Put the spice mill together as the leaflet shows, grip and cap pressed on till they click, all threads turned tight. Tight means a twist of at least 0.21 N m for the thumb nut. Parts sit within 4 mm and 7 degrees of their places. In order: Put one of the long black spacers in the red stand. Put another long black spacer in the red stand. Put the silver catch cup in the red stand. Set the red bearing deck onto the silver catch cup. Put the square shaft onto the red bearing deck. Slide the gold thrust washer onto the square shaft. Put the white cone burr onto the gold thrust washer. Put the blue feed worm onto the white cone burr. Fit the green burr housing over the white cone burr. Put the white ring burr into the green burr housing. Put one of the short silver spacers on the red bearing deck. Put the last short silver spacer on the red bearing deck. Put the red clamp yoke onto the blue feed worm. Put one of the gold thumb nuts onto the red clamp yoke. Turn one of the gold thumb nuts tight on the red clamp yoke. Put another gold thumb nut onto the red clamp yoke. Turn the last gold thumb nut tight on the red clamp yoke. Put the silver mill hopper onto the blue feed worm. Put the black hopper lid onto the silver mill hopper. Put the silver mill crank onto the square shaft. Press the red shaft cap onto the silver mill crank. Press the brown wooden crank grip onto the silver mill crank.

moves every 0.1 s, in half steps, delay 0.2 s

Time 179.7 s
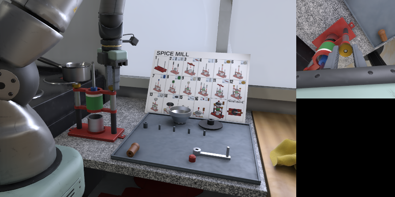C518 R472560460500600500558500419028e486450387

R498502500498606500500e469488509
R498502502498606500500
R498502502500608500500
R498502502500606500500
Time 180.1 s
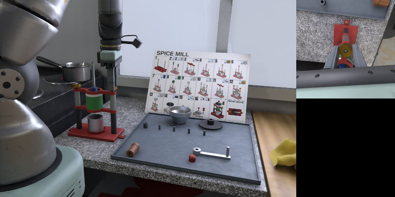C518 R472560460500600500480500402028e478446389

R498502502500606502500
R498502502500606502500
R498502502500606500500
R498502502500606502500
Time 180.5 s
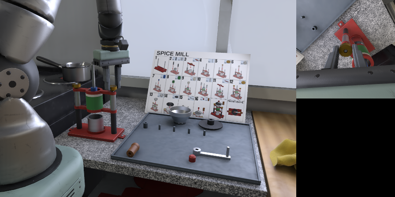C518 R472560460500600500414500448028e470444391

R498502502500606502500
R498502502500606500500e483498507
R500502502500606502500
R500502502500606502500
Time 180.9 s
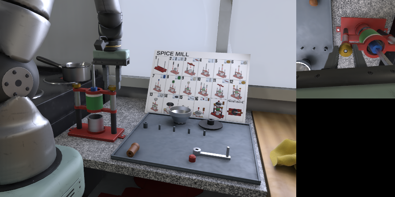C518 R472560460500600500404500527028e463442392

R500502502500606500500
R500502502500606500500
R500502502500608500500
R500502502500606500500
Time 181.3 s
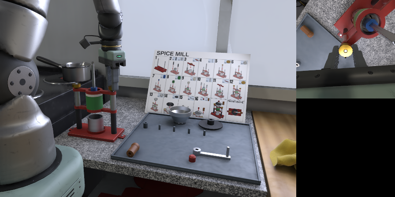C518 R472560460500600500454500589028e459442394

R500502502500606500500
R500502502500606500500
R500502500500606500500
R500502500500606500500
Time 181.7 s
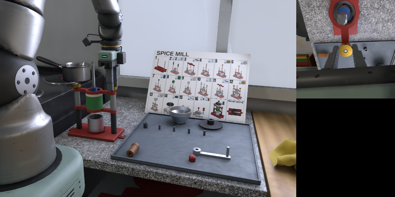C518 R472560460500600500534500594028e453441395

R500502500500606500500
R500502500500606500500e485502506
R500502500500590500500
R500502500500548500500
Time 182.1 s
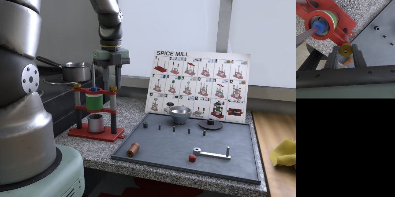C518 R472560460500600500592500539028e448442397

hold
hold
R500502500500500500510
hold
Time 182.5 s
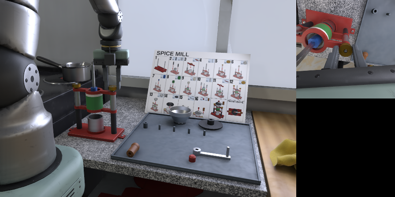C518 R472560460500600500600500498028e446442397

hold
hold
R500500500500496500500
R500500500500462500500
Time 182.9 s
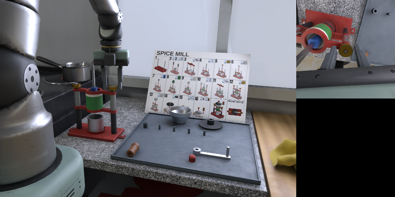C518 R472560460500600500600500497038e446442397

R500500500500420500500
R500500500500398500500
R500500500500394502500
R500500500500394502500
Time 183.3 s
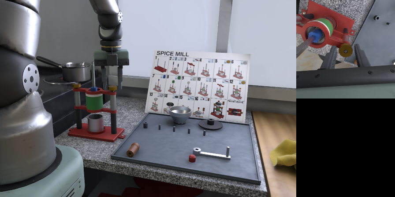C518 R472560460500600500593500537038e449442397

R500500500500394500500
R500500500500394500500
R500500500500392500500
R500500500500394500500
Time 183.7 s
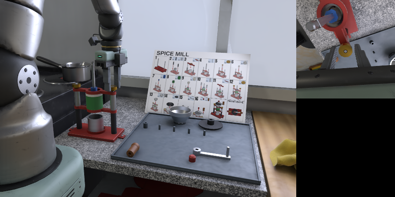C518 R472560460500600500545500589038e453442396

R500500500500394500500
R500500500500394500500e529502491
R500500500500394500500
R500500500500394500500
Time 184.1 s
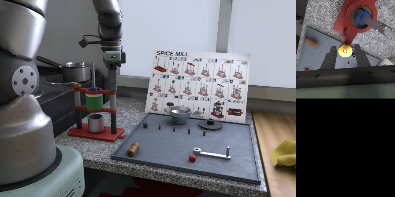C518 R472560460500600500465500594038e457442394

R500500500500394500500
R500500500500394502500
R500500500500394502500
R500500500500394500500
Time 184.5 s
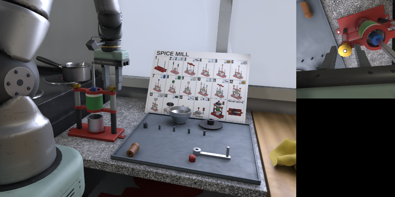C518 R472560460500600500407500538038e463442393

R500500500502394500500
R500500500502394500500
R500500500500394500500e535510490
R500500500500394500500
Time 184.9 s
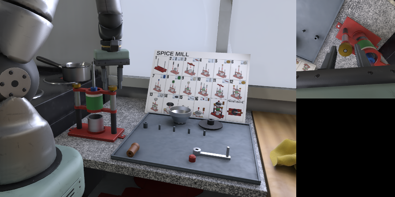C518 R472560460500600500409500458038e469443391

R502500500500394500500
R500500500502394500500
R500500500502394500500
R500500500500394500500e543518491
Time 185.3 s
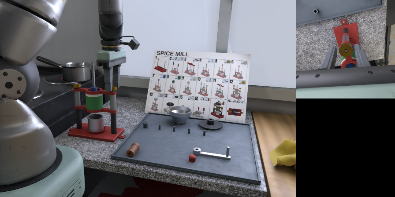C518 R472560460500600500469500405038e477446389

R500500500500394500500
R500500500502394500500
R500500500502396500500
R500500500500432500500
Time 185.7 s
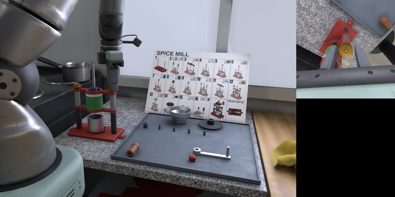C518 R472560460500600500558500418038e488451387

R500500500500474500500
hold
hold
R500502500500502500462
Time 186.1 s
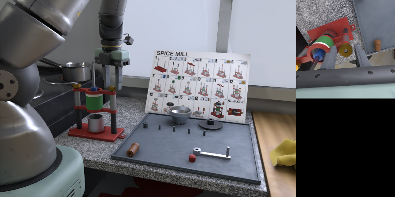C518 R472560460500600500586500449038e491453386

hold
hold
hold
R500500500500504500500
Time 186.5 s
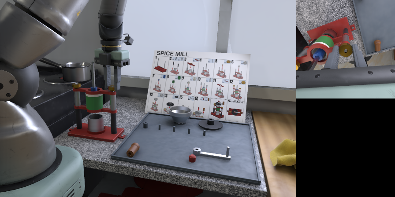C518 R472560460500600500586500448028e491453386

R500500500500536500500
R498500500500580500500
R498502500498602500500
R498502500498606500500
R498502500500606500500e467484507
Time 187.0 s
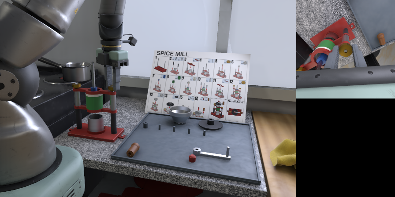C518 R472560460500600500566500425028e487450387

R498502500500606500500
R498502500498606500500
R498502502498606500500
R498502502500606502500
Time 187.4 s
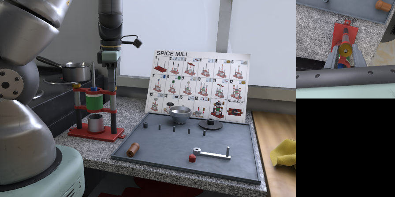C518 R472560460500600500490500400028e479446389

R498502502500606502500
R498502502498606500500
R498502502498606500500
R498502502500606502500
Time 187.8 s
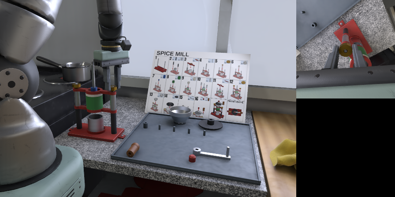C518 R472560460500600500420500440028e471444390

R498502502500606502500
R498502502500606500500
R500502502500608500500e483498507
R500502502500608500500
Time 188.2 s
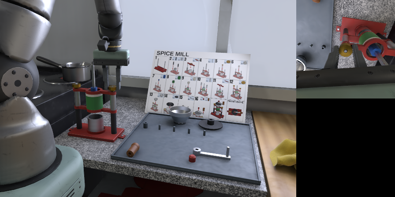C518 R472560460500600500401500517028e464442392

R500502502500606500500
R500502502500606500500
R500502502500606500500
R500502502500606500500
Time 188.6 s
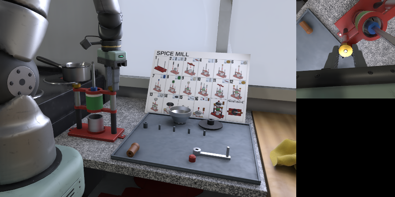C518 R472560460500600500446500584028e459442394

R500502502500606500500
R500502500500606500500
R500502500500606500500
R500502500500608500500
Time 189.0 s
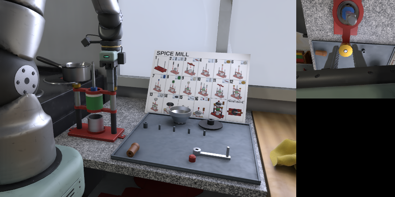C518 R472560460500600500525500597028e454442395

R500502500500606500500
R500502500500606500500e485502506
R500502500500604500500
R500502500500570500500
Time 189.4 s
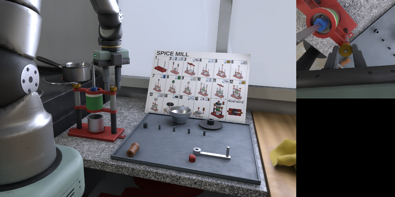C518 R472560460500600500592500539028e448442397

R500502500500526500500
hold
hold
R500502500500498500510
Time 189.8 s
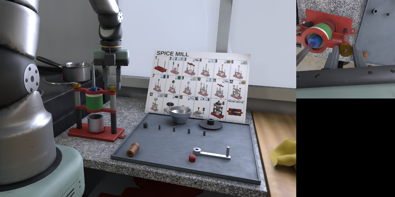C518 R472560460500600500600500498028e446442398

hold
hold
hold
R500500500500482500500
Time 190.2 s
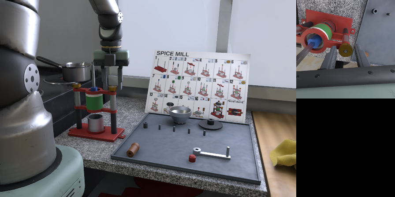C518 R472561460500600500600500498038e446442398

R500500500500442500500
R500500500500408500500
R500500500500394500500
R500500500500394500500
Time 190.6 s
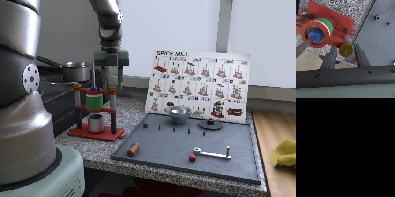C518 R472561460500600500596500528038e447442397

R500500500500394500500
R500500500500394500500
R500500500500394500500
R500500500500394502500
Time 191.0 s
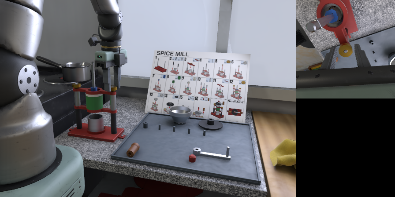C518 R472561460500600500535500594038e453442395

R500500500500394502500
R500500500500394500500e529504491
R500500500500394500500
R502500500500394500500
